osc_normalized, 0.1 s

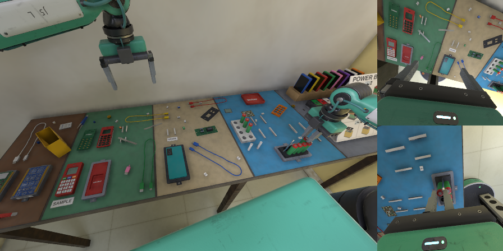R 319 -620 88, 2 0 -100, -99 14 -2, 17. L 578 -4 319, 0 0 -100, 0 -100 0, 110. Base. Camera 129 -29 559, 65 -23 -73, -33 -94 0

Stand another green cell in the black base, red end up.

[0.001, -0.003, -0.003, 0.000, 0.000, 0.000, 0.51, 0.000, 0.000, 0.000, 0.000, 0.000, 0.000, -1.00, 0.000, 0.000, 0.000]
